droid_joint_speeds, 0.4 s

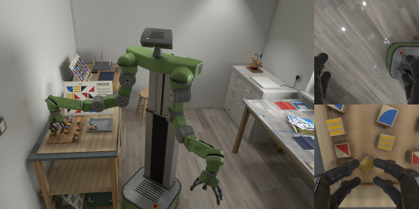R joints 51 14 50 37 135 126 -45, 406 -596 75, 0 0 -100, -64 77 0, 22, tips 18 -19 146, 18 19 146, -18 19 147, -18 -19 147. L joints 52 -12 77 49 118 150 157, 347 532 141, 0 0 -100, 0 -100 0, 126, tips 18 74 147, 18 -74 147, -18 -74 147, -18 74 147. Torso joints 722. Base. Camera 1140 672 1094, -74 -44 -50, -53 84 5

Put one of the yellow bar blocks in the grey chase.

[0.00, 0.03, -0.21, 0.03, 0.14, -0.23, 0.14, 0.83, 0.000, 0.000, 0.000, 0.000, 0.000, 0.000, 0.000, 0.000, 0.000, 0.000, 0.000, 0.000, 0.00, 0.00, 0.00, 0.00, 0.00, 0.00, 0.00, 0.00, 0.000, 0.000, 0.000, 0.000, 0.000, 0.000, 0.000, 0.000, 0.000, 0.000, 0.000, 0.000, 0.000, 0.000, 0.000, 0.000]
